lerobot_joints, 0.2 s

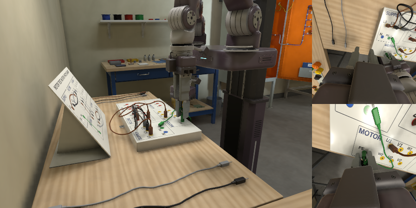R joints -56 63 -1 107 0 11 25, 276 130 893, 0 0 -100, 51 -86 0, 24. L joints 20 37 -7 132 1 18 -20, 364 302 1032, 0 0 -100, 1 -100 0, 30. Torso joints 836. Base. Camera 635 876 1210, -29 -90 -31, -95 32 -3
{"right_j1.pos": -55.9, "right_j2.pos": 63.1, "right_j3.pos": -1.2, "right_j4.pos": 107.1, "right_j5.pos": -0.2, "right_j6.pos": 11.2, "right_j7.pos": 25.4, "right_grip.pos": 25, "left_j1.pos": 20.3, "left_j2.pos": 37.5, "left_j3.pos": -6.6, "left_j4.pos": 131.6, "left_j5.pos": 0.6, "left_j6.pos": 17.6, "left_j7.pos": -20.4, "left_grip.pos": 32, "t1.pos": 836.4, "forward.pos": 0.0, "left.pos": 0.0, "turn_left.pos": 0.0}

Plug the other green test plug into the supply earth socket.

{"right_j1.pos": -55.9, "right_j2.pos": 61.1, "right_j3.pos": -1.4, "right_j4.pos": 108.2, "right_j5.pos": -0.1, "right_j6.pos": 12.2, "right_j7.pos": 25.3, "right_grip.pos": 25, "left_j1.pos": 20.3, "left_j2.pos": 37.5, "left_j3.pos": -6.6, "left_j4.pos": 131.6, "left_j5.pos": 0.7, "left_j6.pos": 17.6, "left_j7.pos": -20.5, "left_grip.pos": 25, "t1.pos": 836.5, "forward.pos": 0.0, "left.pos": -0.2, "turn_left.pos": 0.0}
